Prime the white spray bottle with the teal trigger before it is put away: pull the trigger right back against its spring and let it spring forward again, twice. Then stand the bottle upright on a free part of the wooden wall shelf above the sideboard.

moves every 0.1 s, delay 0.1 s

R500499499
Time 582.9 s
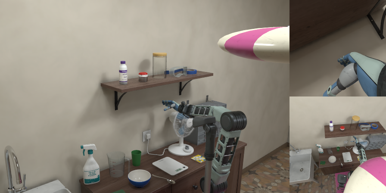C515 R537646730401517498493467594081t513490603i518589604m503590605r489590602l476588586e627634613

R496500494499501499500
R488500486497502497500
R479501477495503494500
R472504470493504493500
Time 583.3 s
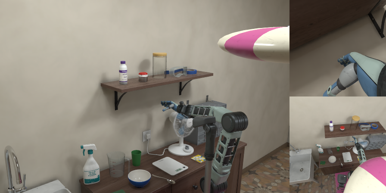C515 R533647726402520500493470595081t513490603i518589604m503590605r489590602l476588586e628634611

R468506464492505493500
R466508462492507493500
R465510461493508495500
R465512463494508496500
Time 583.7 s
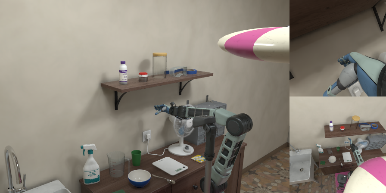C515 R519650711405530505500482598081t513490603i518589604m503590605r489590602l476588586e634636606

R465513463494509497500e499499501
R465514463495509499500e489499498
R464515464496510500500e483498498
R464516466496510501500
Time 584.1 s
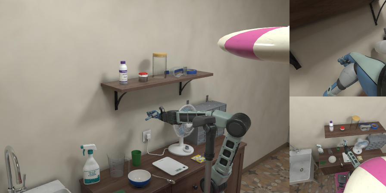C515 R504657695407534515513490599081t513490603i518589604m503590605r489590602l476588586e632636605

R464517466497510502500
R464517466498510502500
R463517467499510503500
R463517468499510504500
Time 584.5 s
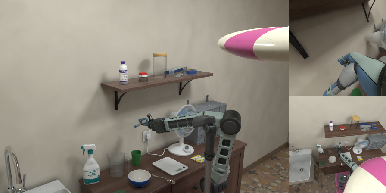C515 R488665681410533528528495596081t513490603i518589604m503590605r489590602l476588586e623634609

R462519468500510504500
R463518468500510504500
R463518469501510505500
R463519469502510506500e425515565
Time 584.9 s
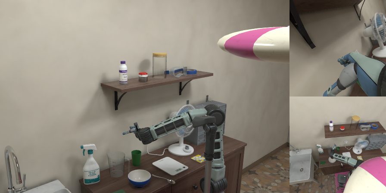C515 R471673667413528542543498590081t513490603i518589604m503590605r489590602l476588586e604631631

R462520469503510506500
R462521469503509505500
R462522470504509506500
R462521470504510506500e432532489
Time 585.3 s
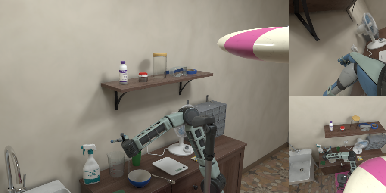C515 R455682654419519555556499583081t513490603i518589604m503590605r489590602l476588586e570640652

R462521470504510506500e441529469
R462521471505509506500e449529459
R463520474505509505500e454531458
R466516477504508504500e461531460
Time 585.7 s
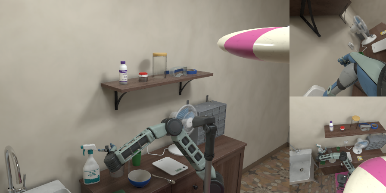C515 R438691642427508567567499574081t513490603i518589604m503590605r489590602l476588586e543654642

R471514480503507504500e468529463
R475512484502506503500e474527465
R478509487502505503500e479525468
R482506490502504502500e484522474
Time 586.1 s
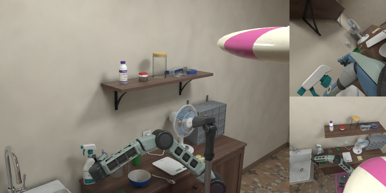C515 R425698634434502575575499566081t513490603i518589604m503590605r489590602l476588586e528667625

R490504494501502501500e490514484
Re496506493
R501498500
hold
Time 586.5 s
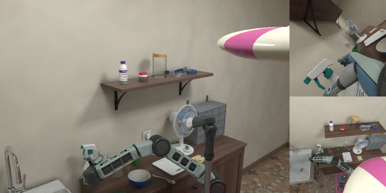C515 R421699632436500577577500564081t513490603i518589604m503590605r489590602l476588586e523673617

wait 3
R502497500
hold
R502497500
R502498500
hold
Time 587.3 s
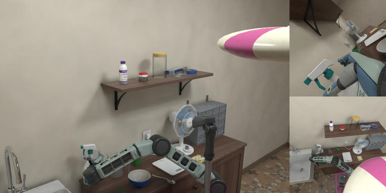C515 R421699632436500577577500564081t513490603i518589604m503590605r489590602l476588586e524673617

R501499501
R498500505e499502497
R494501510e498504494
R490501514e495506497
R488501516
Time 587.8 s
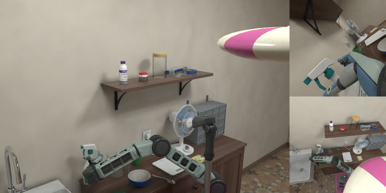C515 R420699634436500577577500564081t513490603i518589604m503590605r489590602l476588586e523674616

R488501516
R489500515
R491499513
R493498511
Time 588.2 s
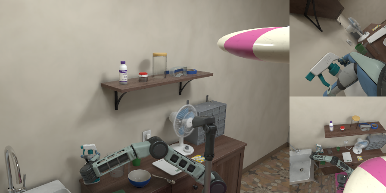C515 R414700641436500577577500564081t513490603i518589604m503590605r489590602l476588586e520677618

R494497508
R496498507
R498499504
hold
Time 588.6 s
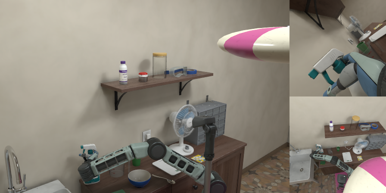C515 R410700645436500577577500564081t513490603i518589604m503590605r489590602l476588586e518680619

hold
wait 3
R502498499
hold
hold
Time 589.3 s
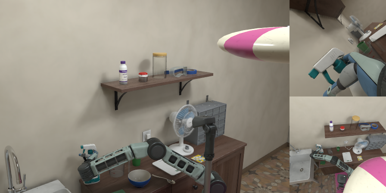C515 R410700645436500577577500564081t513490603i518589604m503590605r489590602l476588586e518680620

hold
Rt502510501i500498500m500489500
Rt503521502i500490503m500480501
Rt504533501i500485503m499483501
Rt503532500i500486502m499488503
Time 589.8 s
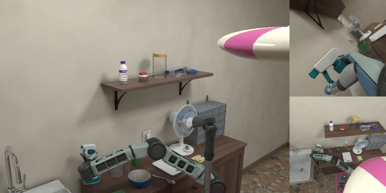C515 R410700645436500577577500564063t515504605i518583606m503575606r489590602l476588586e518680619

Rt502531497m499489502
Rt503533494i500486501m500487501
Rt504536488i500480500m501485498
Rt505536486i500480500m501485497
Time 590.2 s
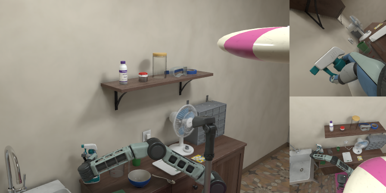C515 R410701645436500577577499564032t514526606i518577607m502562609r489590602l476588586e518680619

Ri500480499m501484496
Rt505536486i499480499m501484496
hold
hold
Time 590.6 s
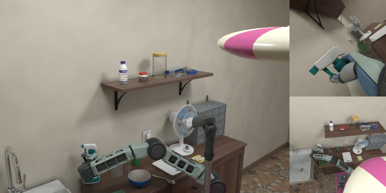C515 R410701645436500577577499564028t514525606i519572606m503559608r489590602l476588586e518680619

hold
R501498499
Rt502519495i500491500m500493498
Rt499500500i500499500m500499500
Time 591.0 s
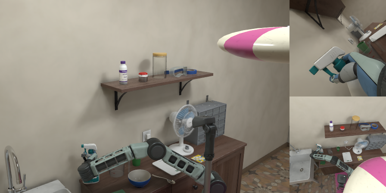C515 R410701645436500577577499564028t515525607i518572606m503559608r489590602l476588586e518680619

R502498500t500499500i500502500m500501500
Rt500499500i500503501m500503500
R501498500t500502499i500502501m500503499
R499498499t499498498i500506500m501509498
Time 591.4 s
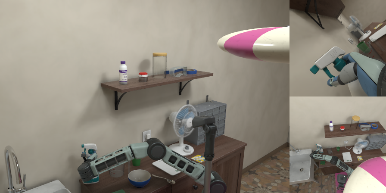C515 R410700645436500577577500564043t515515607i518579606m503562608r489590602l476588586e518680619

R499499498t498487496i500509498m501516496
R499499498t497479496i499509497m501520497
Rt497472495m500520499
Ri500502500
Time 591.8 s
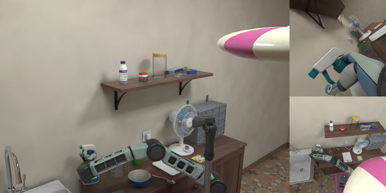C515 R409701645436500577577500564076t513497604i518589604m504581605r489590602l476588586e517681619

R501498500t500495499m500505500
Rt501504502i500499501
Rt501506502
hold
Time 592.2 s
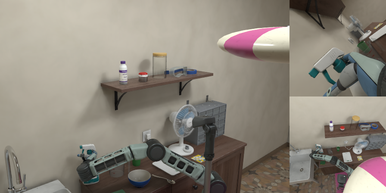C515 R409701645436500577577500564081t513487602i518590604m504589605r489590602l476588586e517682619

hold
hold
hold
hold
hold
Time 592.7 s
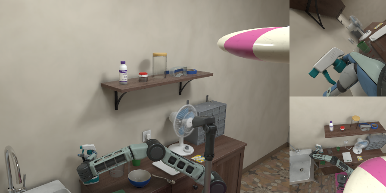C515 R409701645436500577577500564081t513489603i518588604m504589605r489590602l476588586e517681619

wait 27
Rt501508502i500498500m500495500
Rt503524502i500496501m500482500
Rt504535502i501490503m499481501
Rt503534500i501494501m498488503
Rt502530498i501495501m499490503
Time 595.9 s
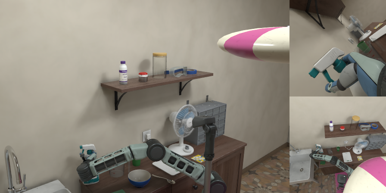C515 R409701645436500577577500564059t515507605i518582606m503574606r489590602l476588586e517681619

Rt503532494i501492501m500488501
Rt503535489i500483502m501486499
Rt504536486i499481502m501485498
Rt504535485m501485498
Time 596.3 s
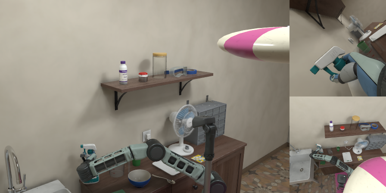C515 R409701645436500577577499564032t515528606i519581606m502563608r489590602l476588586e517682619

Rm500485498
hold
hold
Rt503527490i500489501m500489498
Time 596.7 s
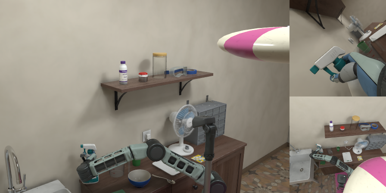C515 R409701645436500577577499564031t515527606i519579607m502562609r489590602l476588586e517682619

Rt501510498i500496501m500496500
Rt500499500i500501500m500501500
Rt500499500i500503500m501502500
Rt500499499i500503500m501503499
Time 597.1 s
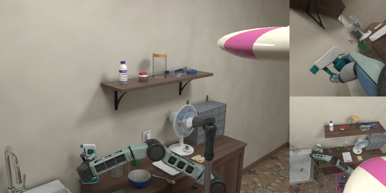C515 R409701645436500577577499564036t515524607i518581606m502563610r489590602l476588586e517682619

Rt500502499i500501500m500503499
Rt498490497i500501500m501513496
Rt497479496m501516496
Rt497472495i499502499m501520497
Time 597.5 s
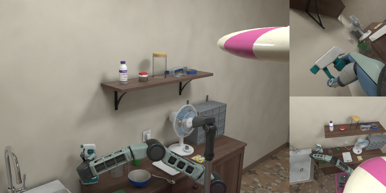C515 R409700645436500577577500564054t516512606i518587605m502569608r489590602l476588586e517682619

Rt498474494m500515499
Rt499486496m500508500
Rt500501500i500503499
Rt500507503
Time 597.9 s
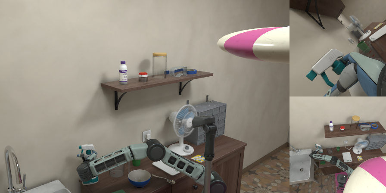C515 R409701645436500577577500564081t512482600i517586605m503590605r489590602l476588586e517682619

hold
hold
hold
hold
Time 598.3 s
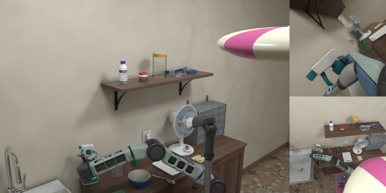C515 R409701645436500577577500564081t512489603i517588604m503590605r489590602l476588586e517681619

hold
hold
hold
hold
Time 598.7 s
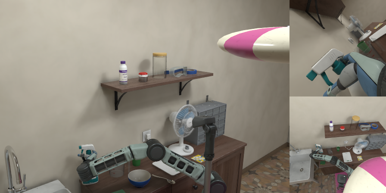C515 R409701645436500577577500564081t512489603i517588604m503590605r489590602l476588586e517681619

R504502499499496500500
R508506499498492499500
R512508499498488497500
R513511499497485497500
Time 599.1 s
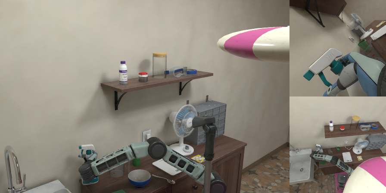C515 R410702644432501573573500568081t512489603i517588604m503590605r489590602l476588586e520677620

R513513499497483497500
R513514499497483496500
R512515500497483495500
R511515500497483495500
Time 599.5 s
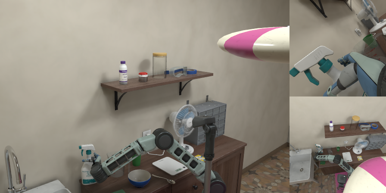C515 R414709643416508554554499584081t512489603i517588604m503590605r489590602l476588586e530665625

R508515501498483495500
R506515501498483496500
R504515502498484496500
R501515501499484495500
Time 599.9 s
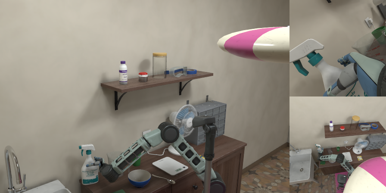C515 R417716643406515530531500595081t512489603i517588604m503590605r489590602l476588586e538657631

R499514501499485495500
R498512501499486496500
R497510501499488497500
R496509500500489497500
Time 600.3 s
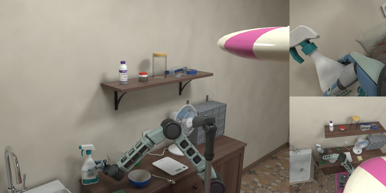C515 R416723643403522508508500600081t512489603i517588604m503590605r489590602l476588586e542654635

R496507501500491497500
R498506501500492498500
R499505501500494498500
R499504501500495498500
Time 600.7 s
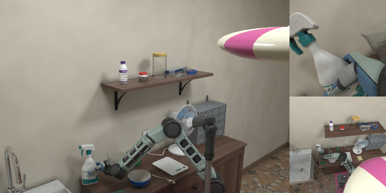C515 R415727643404526494494500600081t512489603i517589604m503590605r489590602l476588586e542654639

hold
hold
R501499499
hold
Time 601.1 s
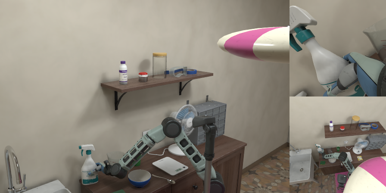C515 R414729643405528490489500599081t512489603i517589604m503590605r489590602l476588586e542654640

hold
hold
R500498500
hold
hold
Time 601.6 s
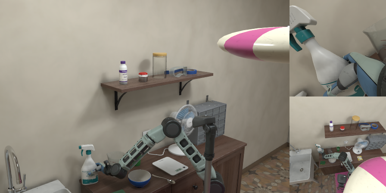C515 R414729643405528490489500599081t512489603i518589604m503590605r489590602l476588586e542654640

hold
Rt500509502i500492501m500491500r500492500l500494503
Rt500512502i500488501m500488500r500488500l500491504
Rt501512501i500496501m500489500r500488500l500492504
Ri500506498m500489500r500488500l500494503
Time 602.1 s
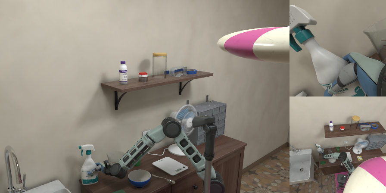C515 R414729643404528490489500599074t512495604i517581607m503582606r490582602l476582589e542654640

Rt500501500m500488499r500488500l501488502
Rt500491498m500488500r500492500
Rt500493499i500499501m500497500r500500499l500493501
Rt501515501i500488502m500498499r500503500l500505500
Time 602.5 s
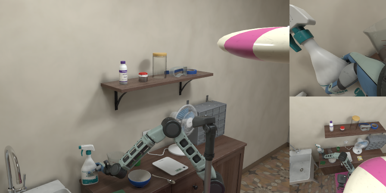C515 R414729643404528490490500599066t513499605i517587605m503569605r489570602l477570592e542654640

Rt502539498i500477502m500494498
Rt503551490i499472500m500490497r500499500l500503500
Rt502543491m501485497r500494500l500498500
R501499500t502541488i500482498m501481495r500491499l500497501
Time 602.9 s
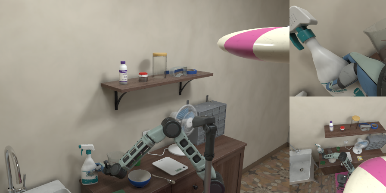C515 R414729643405528490489500599051t514508606i517571607m503571605r489573602l477575592e542654640

Rt501541488m501480495
Rr501492499
Rm501482496r501492500
hold
